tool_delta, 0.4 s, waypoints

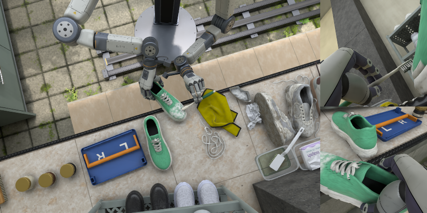R -9 1026 207, 41 86 -30, -59 0 -81, 57, tips 14 12 125, 21 85 126, 4 85 125, -13 83 121, -27 83 109. L 175 1012 163, 34 11 -93, -7 99 9, 5, tips 13 -34 124, 24 -55 125, 6 -55 124, -10 -43 56, -22 -42 51. Base. Camera 1066, 0 99 13, 100 0 0

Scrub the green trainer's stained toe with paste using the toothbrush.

R500500500500500500485t501528495i500486499m500491499r501495500l500500500 L502488510497499488495t502492498i499505498m500503498r500500500l500500500 B500500500
